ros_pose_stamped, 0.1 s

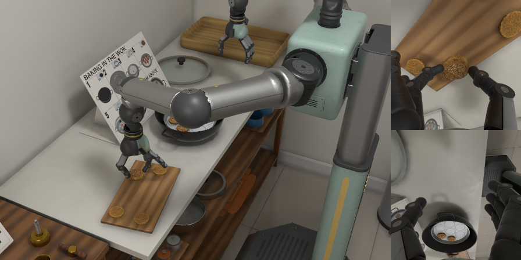R 455 -263 204, 0 0 -100, -100 -1 0, 104, tips 0 -62 145, 23 60 146, 0 60 146, -23 60 146. L 503 430 89, 0 0 -100, 56 83 0, 41, tips 0 31 145, 23 -92 137, 0 -28 146, -23 -90 139. Base. Camera -202 1440 1150, 35 -72 -59, -89 -45 1
right_pose: {position: {x: 0.4547, y: -0.2634, z: 0.2042}, orientation: {x: 0.711, y: -0.704, z: -0.001, w: 0.002}}
right_gripper: {position: 0.1040}
right_thumb: {thumb_x: 0.0000, thumb_y: -0.0616, thumb_z: 0.1446}
right_index: {index_x: 0.0230, index_y: 0.0601, index_z: 0.1464}
right_middle: {middle_x: 0.0000, middle_y: 0.0601, middle_z: 0.1464}
right_ring: {ring_x: -0.0230, ring_y: 0.0601, ring_z: 0.1464}
left_pose: {position: {x: 0.5032, y: 0.4297, z: 0.0885}, orientation: {x: -0.291, y: -0.957, z: 0.000, w: 0.001}}
left_gripper: {position: 0.0411}
left_thumb: {thumb_x: 0.0000, thumb_y: 0.0306, thumb_z: 0.1446}
left_index: {index_x: 0.0230, index_y: -0.0919, index_z: 0.1375}
left_middle: {middle_x: 0.0000, middle_y: -0.0283, middle_z: 0.1465}
left_ring: {ring_x: -0.0230, ring_y: -0.0901, ring_z: 0.1392}
base: {forward: 0.0000, left: 0.0000, turn_left: 0.000}

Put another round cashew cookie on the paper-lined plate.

right_pose: {position: {x: 0.4549, y: -0.2634, z: 0.2040}, orientation: {x: 0.711, y: -0.704, z: -0.001, w: 0.002}}
right_gripper: {position: 0.1044}
right_thumb: {thumb_x: 0.0000, thumb_y: -0.0623, thumb_z: 0.1449}
right_index: {index_x: 0.0230, index_y: 0.0593, index_z: 0.1468}
right_middle: {middle_x: 0.0000, middle_y: 0.0593, middle_z: 0.1468}
right_ring: {ring_x: -0.0230, ring_y: 0.0593, ring_z: 0.1468}
left_pose: {position: {x: 0.4962, y: 0.3835, z: 0.1185}, orientation: {x: -0.253, y: -0.967, z: 0.007, w: 0.002}}
left_gripper: {position: 0.0262}
left_thumb: {thumb_x: 0.0000, thumb_y: 0.0262, thumb_z: 0.1438}
left_index: {index_x: 0.0230, index_y: -0.0874, index_z: 0.1401}
left_middle: {middle_x: 0.0000, middle_y: -0.0222, middle_z: 0.1454}
left_ring: {ring_x: -0.0230, ring_y: -0.0935, ring_z: 0.1361}
base: {forward: 0.0001, left: -0.0001, turn_left: 0.000}
